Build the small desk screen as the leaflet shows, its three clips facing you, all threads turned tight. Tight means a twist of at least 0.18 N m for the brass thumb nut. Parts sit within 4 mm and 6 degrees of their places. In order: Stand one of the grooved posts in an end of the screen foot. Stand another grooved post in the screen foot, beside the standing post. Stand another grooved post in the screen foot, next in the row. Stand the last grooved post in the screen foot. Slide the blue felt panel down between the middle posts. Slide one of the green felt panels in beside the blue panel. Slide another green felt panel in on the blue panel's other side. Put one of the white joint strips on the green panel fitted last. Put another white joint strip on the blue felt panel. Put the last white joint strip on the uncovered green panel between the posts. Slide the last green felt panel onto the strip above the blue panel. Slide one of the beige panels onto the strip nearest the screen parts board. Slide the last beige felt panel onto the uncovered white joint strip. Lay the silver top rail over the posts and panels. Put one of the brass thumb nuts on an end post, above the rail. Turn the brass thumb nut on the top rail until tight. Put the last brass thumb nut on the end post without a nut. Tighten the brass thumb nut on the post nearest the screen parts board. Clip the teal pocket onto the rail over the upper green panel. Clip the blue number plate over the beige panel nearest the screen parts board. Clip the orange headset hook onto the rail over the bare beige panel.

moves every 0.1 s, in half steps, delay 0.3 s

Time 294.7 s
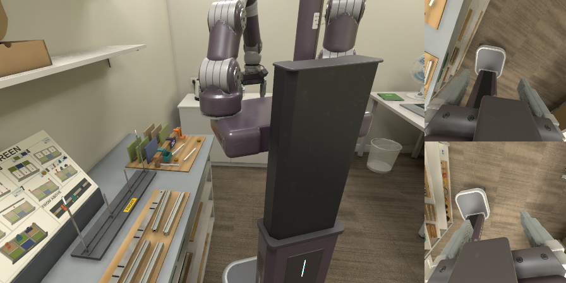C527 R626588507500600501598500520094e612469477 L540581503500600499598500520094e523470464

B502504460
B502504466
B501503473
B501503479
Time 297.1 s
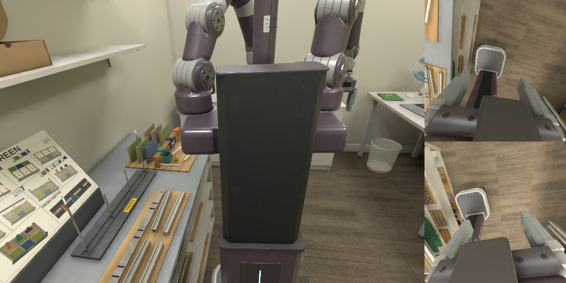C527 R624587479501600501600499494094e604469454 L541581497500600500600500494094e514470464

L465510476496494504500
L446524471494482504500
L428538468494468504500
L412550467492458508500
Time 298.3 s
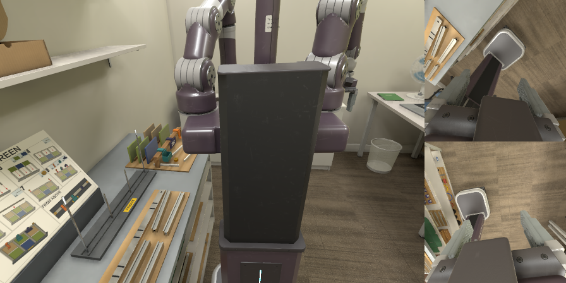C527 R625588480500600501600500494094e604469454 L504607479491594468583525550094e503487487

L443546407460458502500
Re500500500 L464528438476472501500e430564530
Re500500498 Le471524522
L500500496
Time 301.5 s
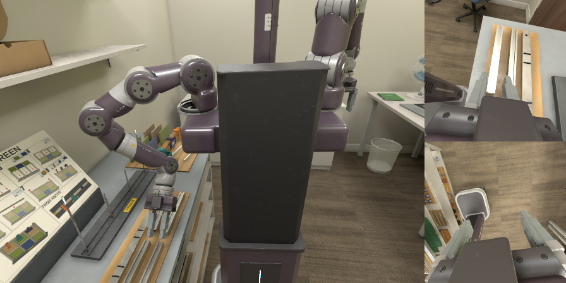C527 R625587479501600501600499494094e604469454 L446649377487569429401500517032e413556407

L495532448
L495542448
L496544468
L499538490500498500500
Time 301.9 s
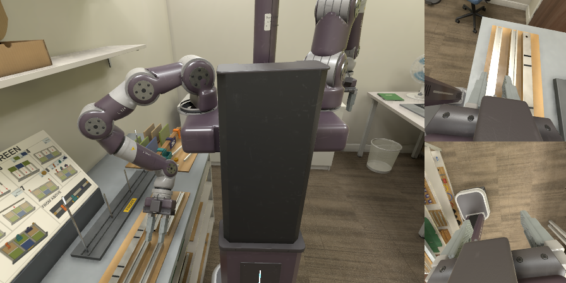C527 R625587480501600500600499494094e604469454 L446651374488569429401500517032e415556400

L500522502
L500508504
hold
L500498500500502500468
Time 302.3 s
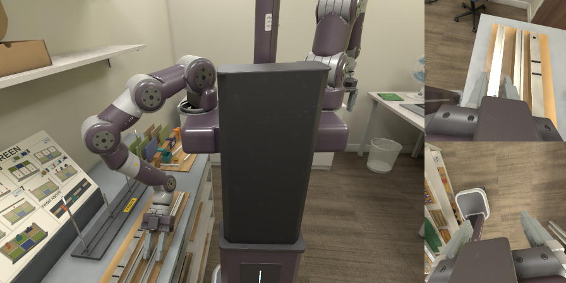C527 R625587479501600501600499494094e604469454 L445661366488570429401500516032e422562390

L500498500
L500498502500500500500
hold
hold
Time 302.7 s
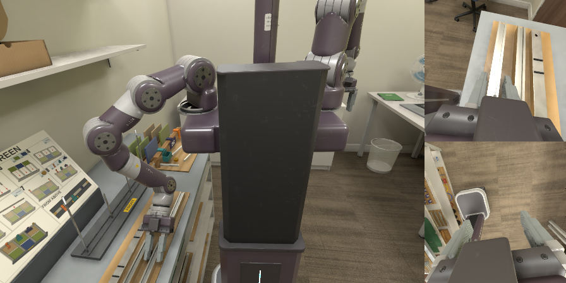C527 R625587479501600501600499494094e604469454 L445661366488570429401500517019e422562390

hold
hold
L502498500
hold
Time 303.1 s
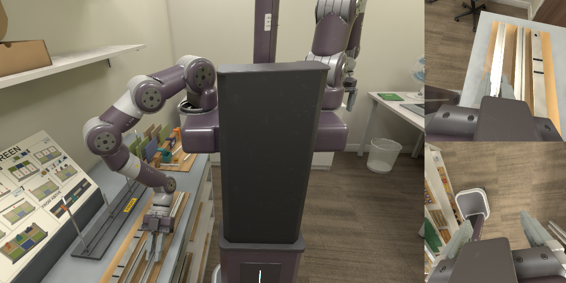C527 R625587479501600501600499494094e604469454 L445661366488570429401500517019e422562390

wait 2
L500480502
L500460502500498502500
L496430502503488510500
L490408505503476524500
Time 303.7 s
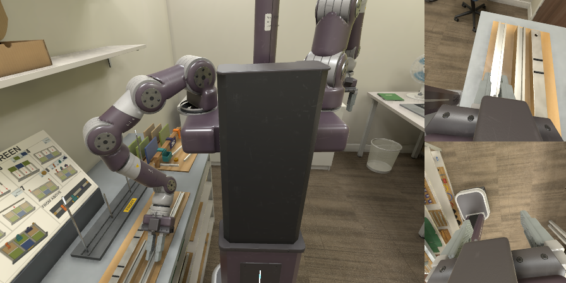C527 R625587479501600501600499494094e604469454 L445661366488570429401500517019e422561390

L482396509504460542500
L477394513507444558500
L473394516510436566500
L473396516510434568500
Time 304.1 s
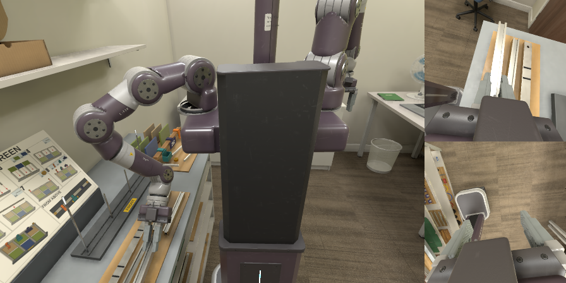C527 R625587479501600501600499494094e604469454 L444648367488571430401492508019e418550390

L473398514510436566500
L473398514510436566500e513374549
Re502500500 L471398516512436567500e541364556
L469400518514436569500e557360555
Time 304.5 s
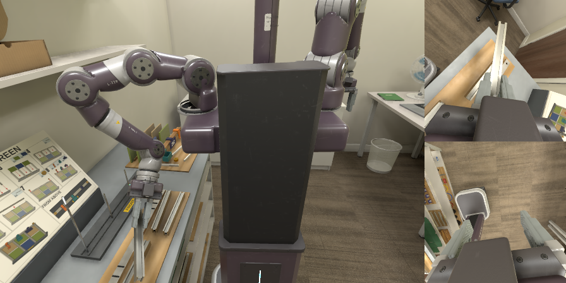C527 R625587479501600501600499494094e604469454 L439626370488570430420452465019e413527398

Re502498504 L467402520518436567500e577366550
L463404520520438567500e591372547
Re498502500 L459406520522440567500e601386542
Re500500502 L455408521524442569500e606404538
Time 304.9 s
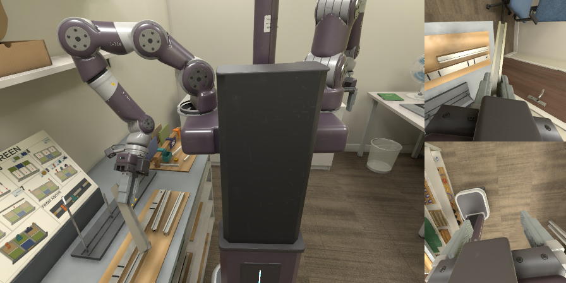C527 R624587479501600501600499494094e604469454 L432605374486571431474430433019e420499408

Re502498504 L451410521526442569500e606420536
Re502498504 L453412521526444569500e604436534
Re502498504 L455416521524448565500e596454531
L459426518521454557500
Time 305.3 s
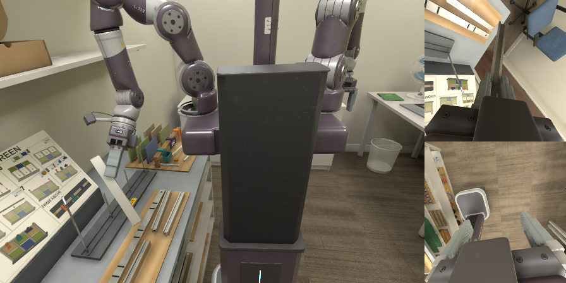C527 R625587479501600501600499494094e604469454 L424586378480574436539446425019e441474418

L469444512517466543500
L480464507510480527500
L488482503505490514500
hold
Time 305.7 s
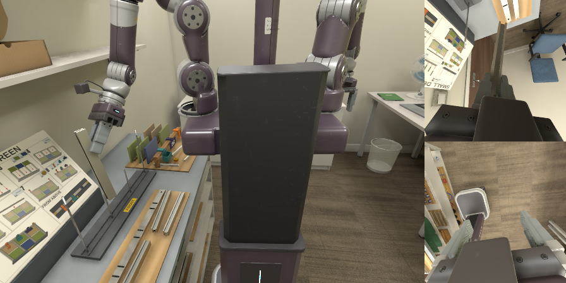C527 R625588479501600501600499494094e604468454 L414567383468573440583491445019e463463424

hold
hold
hold
L488500497498496500500
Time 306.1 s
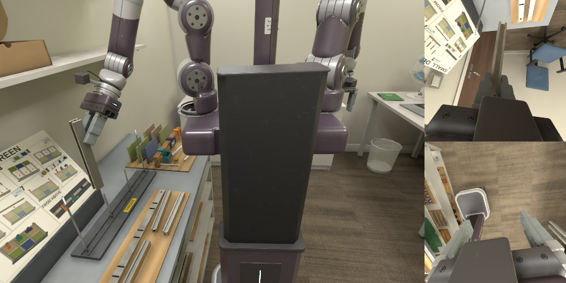C527 R625587479501600501600499494094e604468454 L412564384466573440587500451019e465462425

L470500494498488500500
L443500491500480500500
L425500488500474500500
L419502487500470500500
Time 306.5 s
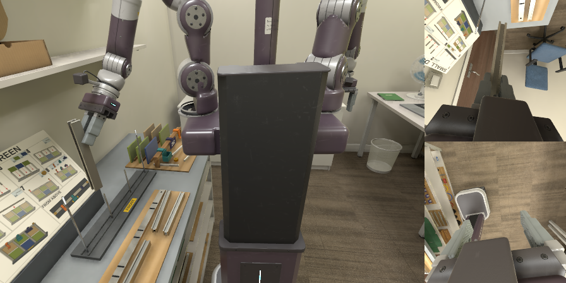C527 R625588479500600501600500494094e604468454 L410564383468572438589500454019e461463425

L421502489500470500500
L433500490500476502500
L450500493498482502500
L474506496498490502500
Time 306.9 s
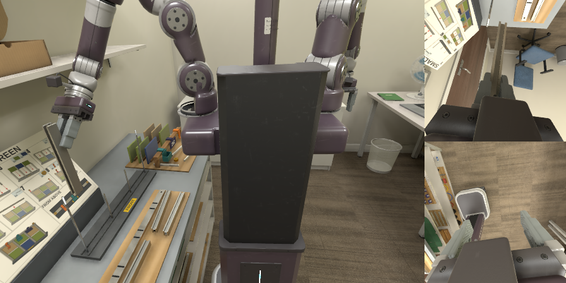C527 R624587479501600501600499494094e604468454 L395565380481573434596499471019e449466424

L494512498
L502514500
L502514500500500500500
L502508500
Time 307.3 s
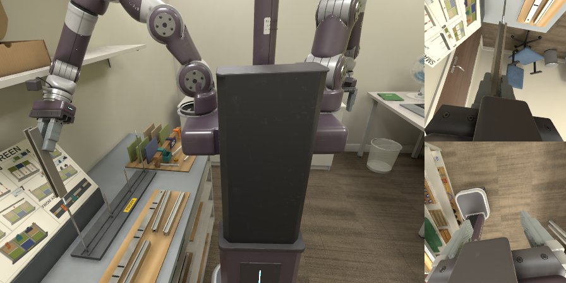C527 R624587479501600501600499494094e604468454 L386566379488572432598499483019e438472424

L502502500
hold
hold
hold
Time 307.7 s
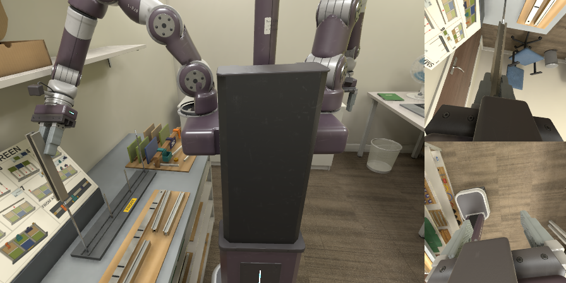C527 R624587479501600501600499494094e604468454 L386569379488572432598500483019e436474424

hold
L506510500500500502500
L508524500500500504500
L508530500
L506528500
L504516500
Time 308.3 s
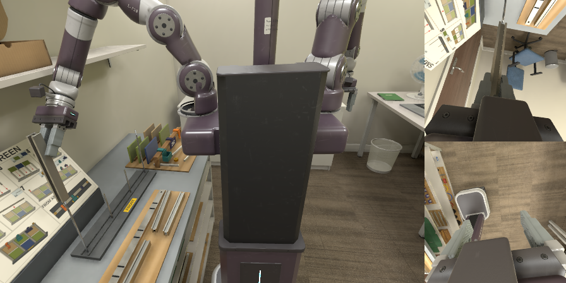C527 R625587479501600501600499494094e604468454 L387572379487572432598501483019e435475423

hold
L502498502
hold
hold
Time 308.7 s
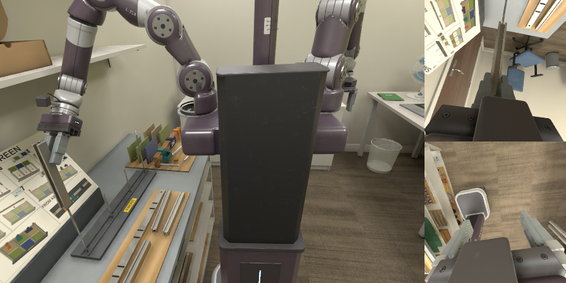C527 R624587479501600501600499494094e604468454 L387576379487572432598502482019e433477423

hold
L504498500
hold
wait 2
L502516500500500496500
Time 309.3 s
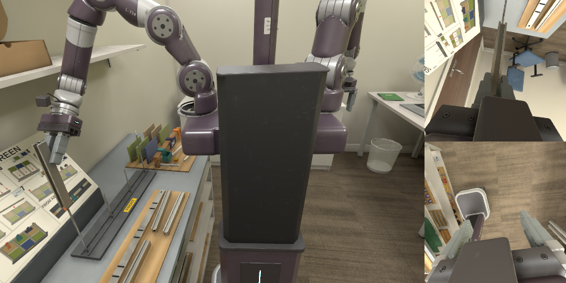C527 R624587479501600501600499494094e604468454 L387576379487572432598502482019e433477423

L498540500
L498574500
L498600500500500498500
L500612502500500498500
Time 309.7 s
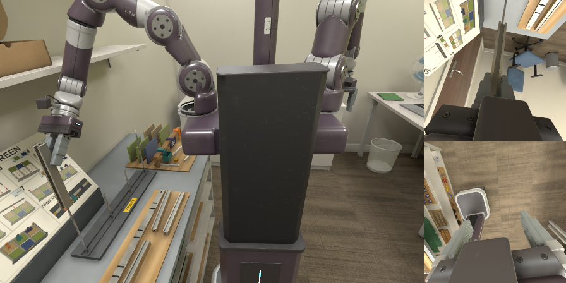C527 R625587479501600501600499494094e604468454 L387580379488573432598501483019e430480423

L500612502
L502614502
L504610502
L502598500
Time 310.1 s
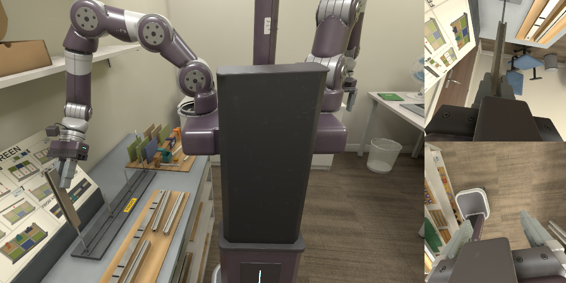C527 R624587479501600501600499494094e604468454 L386599379489572432599499483019e422492422

L502580500
L502554500
L502532500
L502512500
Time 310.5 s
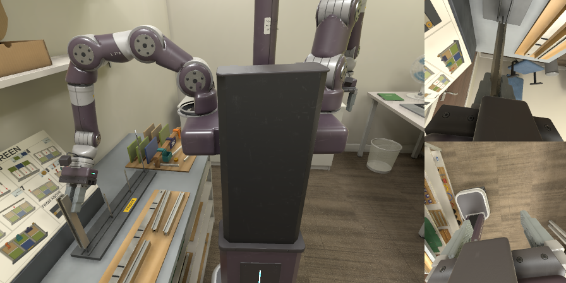C527 R624587479501600501600499494094e604468454 L386622379489572432599499483019e414512422

hold
L502506500
hold
L502506500502500500513
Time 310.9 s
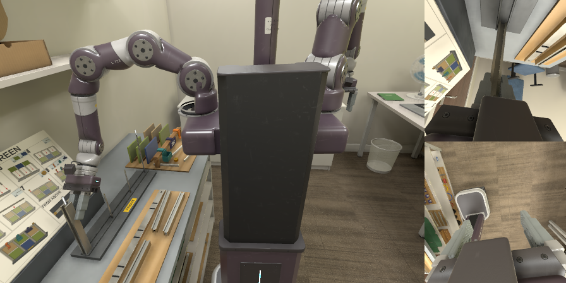C527 R625588479501600501600500494094e604468455 L386627379488572432599500483019e412520421

hold
hold
hold
L502494502
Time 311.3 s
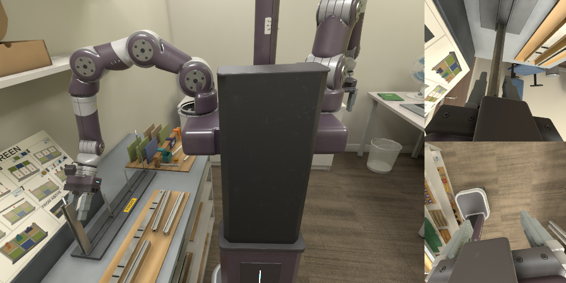C527 R625587479501600501600499494094e604468454 L386628379488573432599500483032e412520421

L505484512
L507474524
L514464533
L524460537
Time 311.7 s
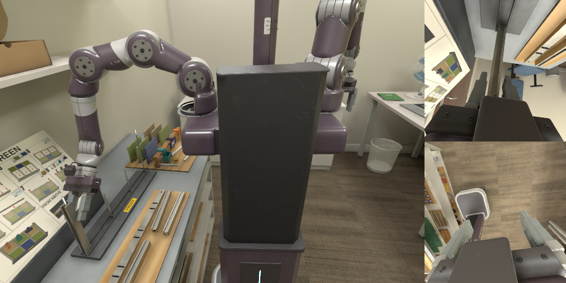C527 R624587479501600501600499494094e604468454 L386627380488573432599500483032e412519422

L550472525
L575486512500500498500
L594498503497512486500
L606502496494530472500
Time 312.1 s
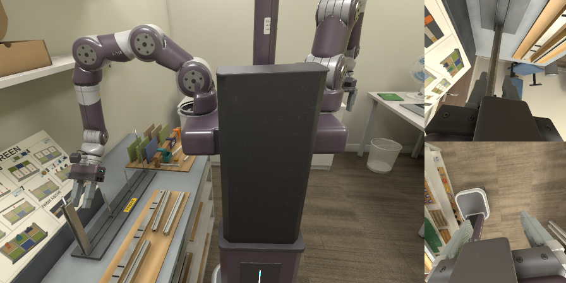C527 R624587479501600501600499494094e604468454 L390621386488573432598500483032e414513426

L600506490493546456500
L579508485491558442500
L561510482488566435500
L549512483488568435500
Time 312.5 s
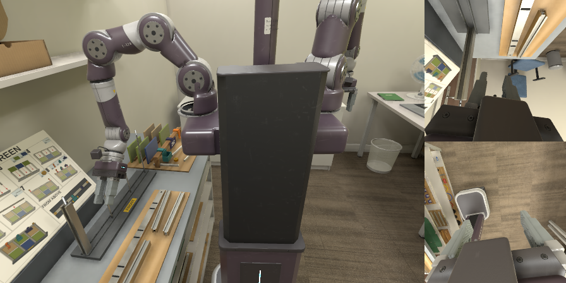C527 R625588479501600501600499494094e604468454 L412621386488573432591481464032e422510427

L543516485488568435500
L537518486488570435500
L533522488488570435500
L529526490488568435500
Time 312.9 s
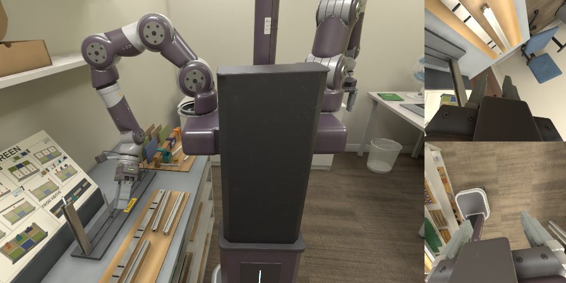C527 R625587479501600501600499494094e604468454 L424624383489573432545443432032e421514422

L526530493488568435500
L524532493486568435500
Re500500502 L520536495486568435500e518542495
L518538495488568435500
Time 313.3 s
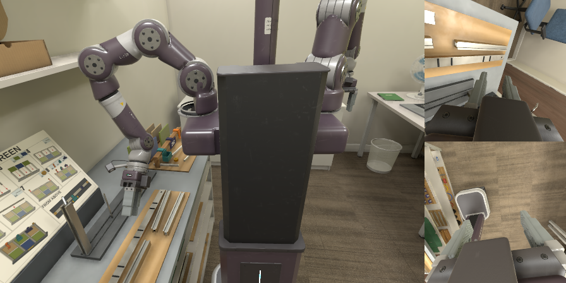C527 R625587479501600501600499494094e604468454 L430629381489572432477431431032e419521418

L516540497488568433500
L512544499486568435500
L510546499486566435500
L506544500488562439500
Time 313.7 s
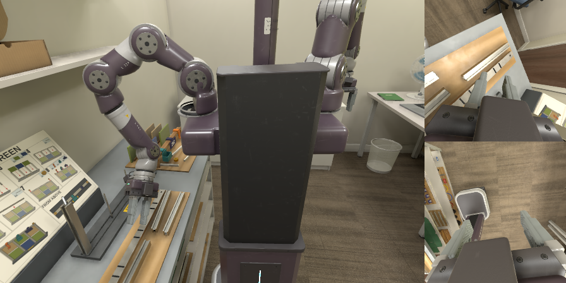C527 R625587479501600501600499494094e604468455 L434638379489571430420452464032e420531417

L504536502491550450500
L504524502494536464500
L504512500497520482500
L502504500500508494500
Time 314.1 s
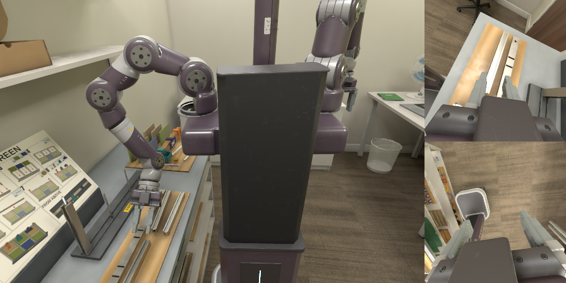C527 R624587479501600501600499494094e604468455 L435646379489570429401488504032e418541417

hold
hold
hold
hold
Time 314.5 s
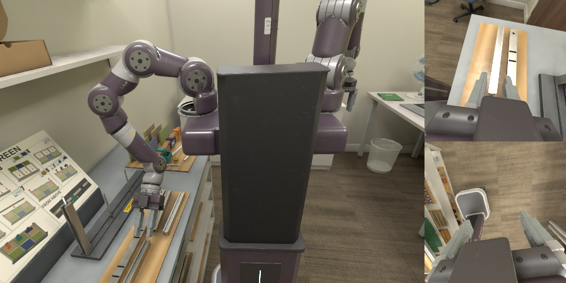C527 R625587479501600501600499494094e604468455 L436649379488570429402501517032e418545417

hold
L498500500
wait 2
L497508480500500500497
L494520460
L493534448
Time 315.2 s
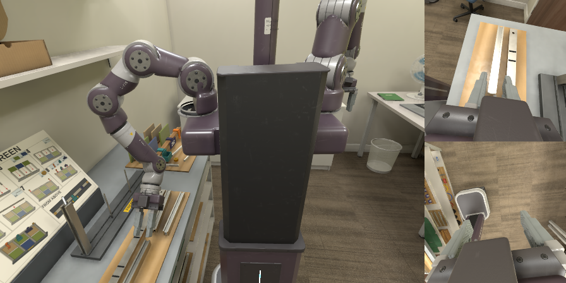C527 R625587479501600501600499494094e604468455 L435649379488570429401500517032e418545417

L493544450
L494544468
L497538490
L500522502
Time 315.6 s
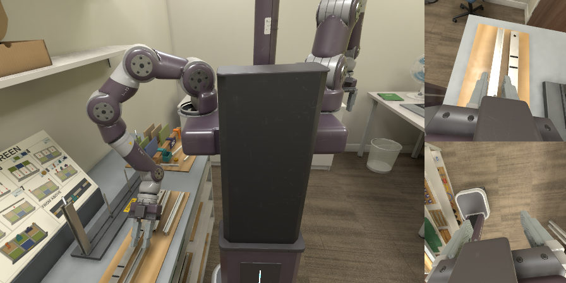C527 R625587479501600501600499494094e604468455 L433656370488570429401500517029e422550404

hold
L500500502
L500500500500500500471
hold
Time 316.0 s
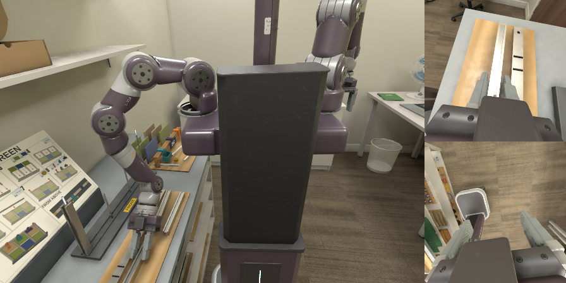C527 R625587479501600501600499494094e604468455 L433661368488570429401500517029e423555403

hold
hold
hold
hold
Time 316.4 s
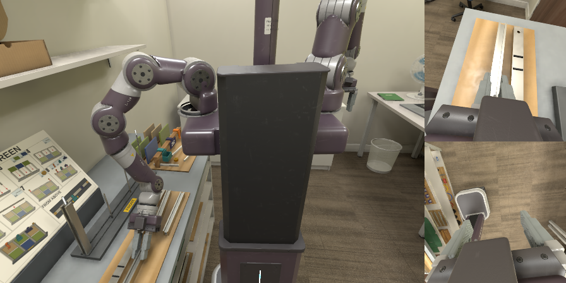C527 R625587479501600501600499494094e604468455 L433661368488570429401500517019e423555403

L500478500
L500456504500496504500
L499428514503482518500
L496408528506464536500
L494406542507448554500
L495414550508436566500
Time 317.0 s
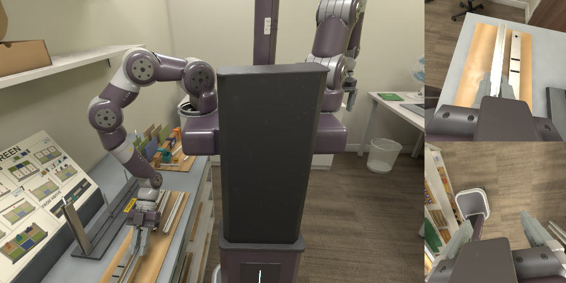C527 R625587479501600501600499494094e604468455 L433655369488570430401498515019e422551403

L493422554510430572500
L491424557512428571500
L489424557514430573500
L489426559514430573500
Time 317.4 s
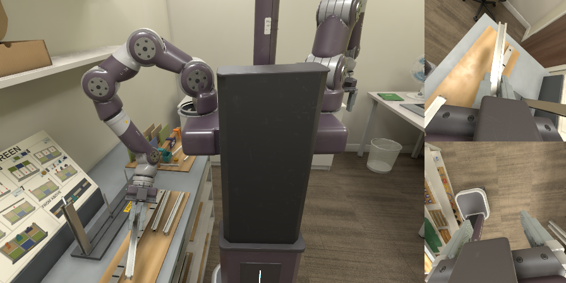C527 R625587479501600501600499494094e604468455 L432635380488570430417454468019e420528419

L487430559516432573500
L484432563518432573500
L482434565522434573500
L478436565524434575500
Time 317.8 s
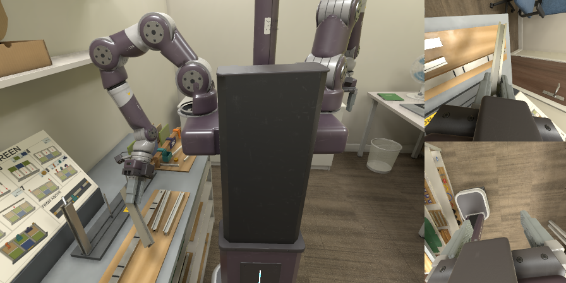C527 R625587479501600501600499494094e604468455 L430621391487571431467431435019e423515431

L476440566526436575500
L474442568528438574500
L474446568528442573500
L473448562526446567500
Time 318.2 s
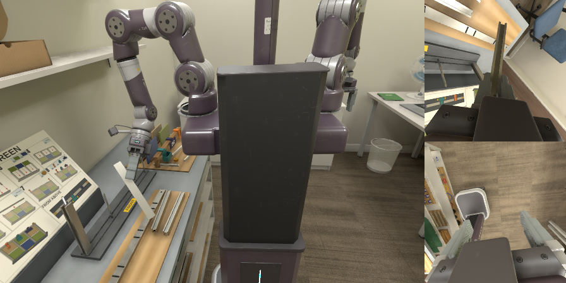C527 R625587479501600501600499494094e604468455 L425607405480574436537445425019e435498442

L481462545521458549500
L488476529514474531500
L493488512507488518500
hold
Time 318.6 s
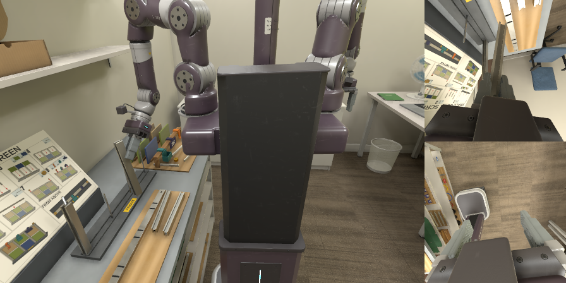C527 R625588479501600501600499494094e604468455 L420596418468573440582489443019e449487447

hold
hold
hold
hold
L486498497498494500500
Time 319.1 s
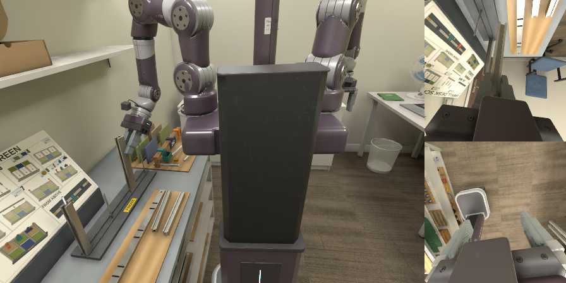C527 R625587479501600501600499494094e604468455 L419595421466573441587500450019e452486448

L468500494498486500500
L443500491500478500500e460512494
L427500490500474500500e449518491
L419500489500472500500e441522491
L419500487500470502500e440526493
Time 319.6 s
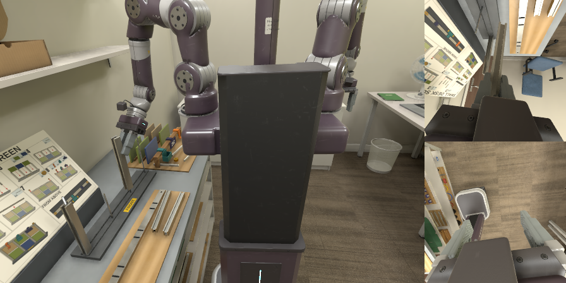C527 R625588479500600501600500494094e604468454 L413595420472572437591499458019e447487448

L431502490500474502500e448526493
L448502493500480502500e460522494
L472506496e478518499
Re498500500 L490512499e490518501
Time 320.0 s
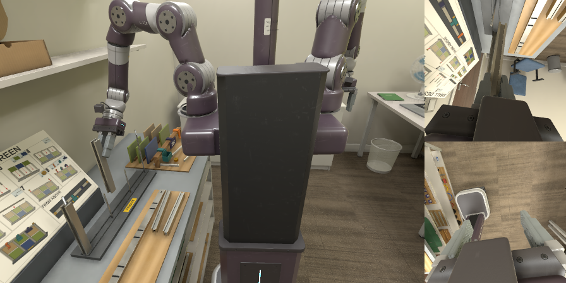C527 R624587479501600501600499494094e604468454 L396595417486573433598499479019e435493446

L502514498
L502512500
L502508500
hold
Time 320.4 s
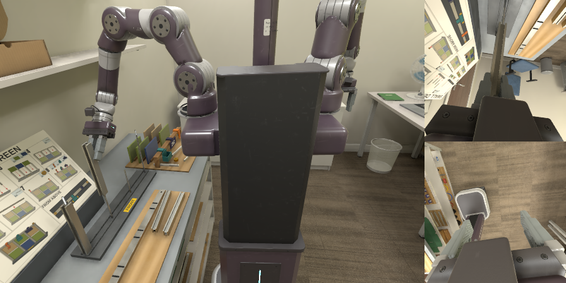C527 R624587479501600501600499494094e604468454 L392598417488573432598500483019e431496446

hold
hold
hold
hold
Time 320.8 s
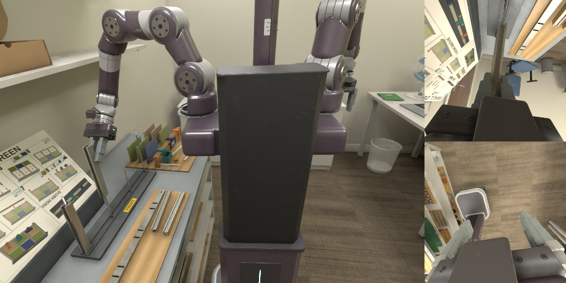C527 R624587479501600501600499494094e604469454 L392599417488573432598500483019e431497447

Re507494510 L502520498
L502544498
L502576500
L500600500
L502598500
L502584500
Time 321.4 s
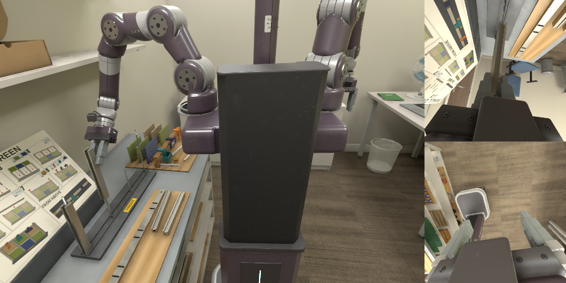C527 R625587479501600501600499494094e605468455 L392604416488572432599500483019e428501447

L502558500
L502532500
L502512500
hold
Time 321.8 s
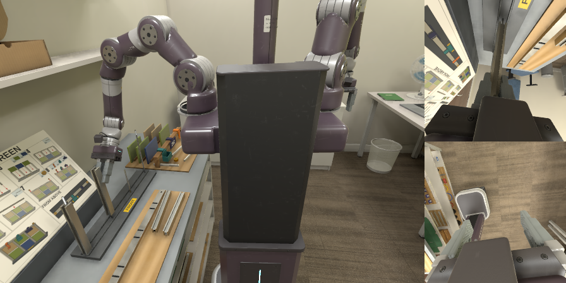C527 R624587480501600501600499494094e605468455 L392624417489572432599499483019e423518449

L502506498
hold
L502508498502498500513
hold
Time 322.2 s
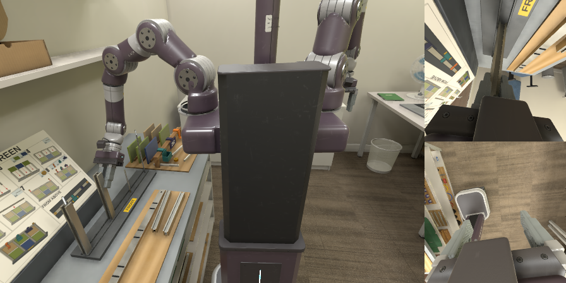C527 R625588479500600501600500494094e605468455 L392627417488572432598500483019e422522450

hold
hold
L500494500
L503484510
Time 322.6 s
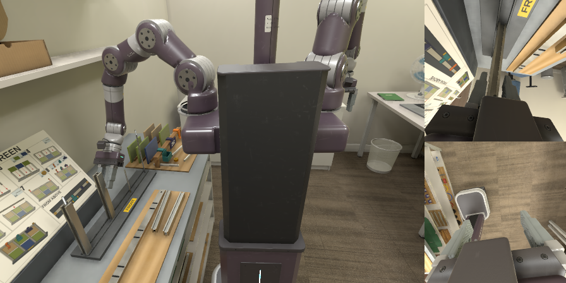C527 R625588479501600501600499494094e605468455 L392629417489572432599500483032e422523450

L507472524
L514464533
L526460535
L556472527
